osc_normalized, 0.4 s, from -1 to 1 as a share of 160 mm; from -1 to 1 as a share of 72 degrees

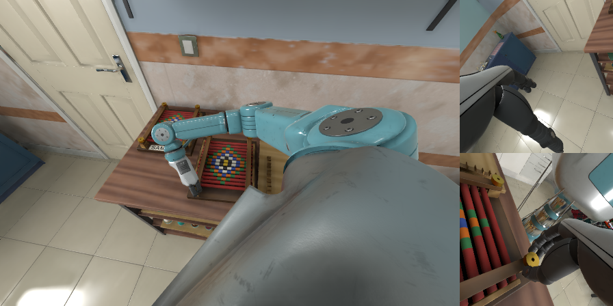R 369 -190 877, 0 -1 -100, -92 39 0, 23, tips 15 28 124, 24 66 125, 7 66 126. L 367 337 1104, 0 0 -100, -100 0 0, 96, tips 15 12 123, 21 -106 124, 4 -106 125. Base. Head -52 51. Camera 96 -59 1417, 39 -49 -78, -78 -62 0

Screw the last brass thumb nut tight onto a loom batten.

[-0.003, -0.006, 0.000, -0.003, -0.005, -0.634, 0.91, 0.022, 0.210, -0.094, -0.011, -0.098, -0.037, -0.008, -0.101, -0.049, 0.000, 0.000, 0.000, 0.000, 0.000, 0.000, -1.00, 0.000, 0.000, 0.000, 0.000, 0.000, 0.000, 0.000, 0.000, 0.000, 0.000, 0.000, 0.000, 0.000, 0.000]
